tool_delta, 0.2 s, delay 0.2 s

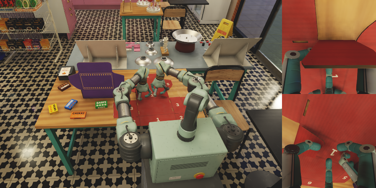R 131 953 1051, -8 100 -1, -99 -8 -12, 46, tips 0 -32 133, 26 15 132, -27 15 133. L 21 985 1042, 0 100 1, -61 -1 80, 37, tips 0 28 130, 22 -13 130, -23 -13 130. Base. Camera 985, 1 67 74, 100 -1 0

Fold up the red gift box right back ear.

R499505519501500500501t500500500i500500500m500500500 L501498508501501500507t500502502i504497503m497498503 B500500500
